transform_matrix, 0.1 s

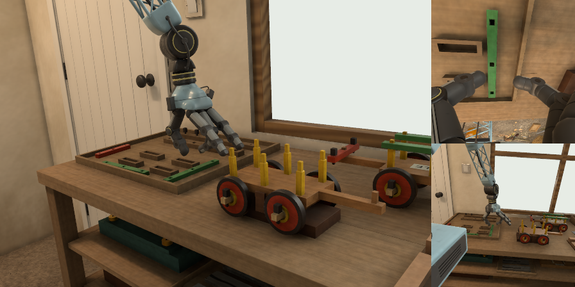R 704 -66 894, 2 -10 -99, 17 -98 10, 43, tips 0 -41 167, 30 125 157, 0 26 160, -30 124 157. Camera 123 -890 1181, 60 76 -26, 77 -63 -6
matrix: 0.986 0.165 0.016 0.704 0.166 -0.981 -0.101 -0.066 -0.001 0.102 -0.995 0.894; gripper: 0.043; thumb: 0.000 -0.041 0.167; index: 0.030 0.125 0.157; middle: 0.000 0.026 0.160; ring: -0.030 0.124 0.157

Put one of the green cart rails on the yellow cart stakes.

matrix: 0.987 0.162 0.018 0.707 0.163 -0.981 -0.100 -0.052 0.001 0.101 -0.995 0.868; gripper: 0.031; thumb: 0.000 -0.031 0.158; middle: 0.000 0.021 0.160
